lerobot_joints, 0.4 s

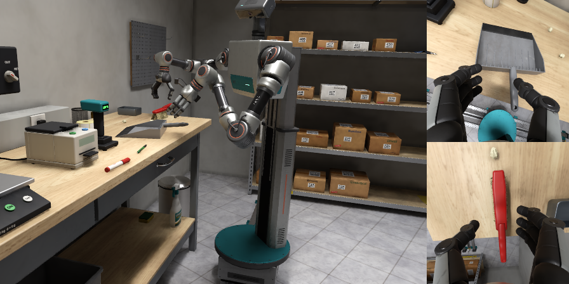R joints -3 76 11 108 -97 96 -129, 420 -489 1036, 8 8 -99, 81 -58 2, 68, tips 0 -44 145, 23 42 147, 0 42 147, -23 42 147. L joints 29 12 -58 137 11 -105 141, 479 8 1034, 56 -35 -75, -37 -92 14, 57, tips 0 38 144, 23 -37 147, 0 -37 147, -23 -37 147. Torso joints 767. Base. Camera 925 1672 1306, -36 -90 -24, -93 36 4
{"right_j1.pos": -2.6, "right_j2.pos": 76.3, "right_j3.pos": 11.1, "right_j4.pos": 107.7, "right_j5.pos": -97.4, "right_j6.pos": 96.2, "right_j7.pos": -128.9, "right_grip.pos": 54, "right_thumb_x.pos": 0.0, "right_thumb_y.pos": -43.9, "right_thumb_z.pos": 145.2, "right_index_x.pos": 23.0, "right_index_y.pos": 41.8, "right_index_z.pos": 146.5, "right_middle_x.pos": 0.0, "right_middle_y.pos": 41.8, "right_middle_z.pos": 146.5, "right_ring_x.pos": -23.0, "right_ring_y.pos": 41.8, "right_ring_z.pos": 146.5, "left_j1.pos": 29.4, "left_j2.pos": 12.4, "left_j3.pos": -58.4, "left_j4.pos": 137.0, "left_j5.pos": 10.6, "left_j6.pos": -104.8, "left_j7.pos": 141.4, "left_grip.pos": 46, "left_thumb_x.pos": 0.0, "left_thumb_y.pos": 38.3, "left_thumb_z.pos": 144.4, "left_index_x.pos": 23.0, "left_index_y.pos": -36.8, "left_index_z.pos": 146.6, "left_middle_x.pos": 0.0, "left_middle_y.pos": -36.8, "left_middle_z.pos": 146.6, "left_ring_x.pos": -23.0, "left_ring_y.pos": -36.8, "left_ring_z.pos": 146.6, "t1.pos": 767.1, "forward.pos": 0.0, "left.pos": 0.0, "turn_left.pos": 0.0}

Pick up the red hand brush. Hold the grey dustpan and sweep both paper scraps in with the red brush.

{"right_j1.pos": 1.7, "right_j2.pos": 78.4, "right_j3.pos": 2.9, "right_j4.pos": 104.8, "right_j5.pos": -99.7, "right_j6.pos": 97.0, "right_j7.pos": -130.2, "right_grip.pos": 54, "right_thumb_x.pos": 0.0, "right_thumb_y.pos": -43.9, "right_thumb_z.pos": 145.2, "right_index_x.pos": 23.0, "right_index_y.pos": 42.5, "right_index_z.pos": 146.5, "right_middle_x.pos": 0.0, "right_middle_y.pos": 42.5, "right_middle_z.pos": 146.5, "right_ring_x.pos": -23.0, "right_ring_y.pos": 42.5, "right_ring_z.pos": 146.5, "left_j1.pos": 28.1, "left_j2.pos": 6.0, "left_j3.pos": -65.5, "left_j4.pos": 132.3, "left_j5.pos": 5.0, "left_j6.pos": -107.4, "left_j7.pos": 144.6, "left_grip.pos": 46, "left_thumb_x.pos": 0.0, "left_thumb_y.pos": 38.7, "left_thumb_z.pos": 144.4, "left_index_x.pos": 23.0, "left_index_y.pos": -36.9, "left_index_z.pos": 147.0, "left_middle_x.pos": 0.0, "left_middle_y.pos": -36.9, "left_middle_z.pos": 147.0, "left_ring_x.pos": -23.0, "left_ring_y.pos": -36.9, "left_ring_z.pos": 147.0, "t1.pos": 766.9, "forward.pos": -0.1, "left.pos": 0.1, "turn_left.pos": 0.0}
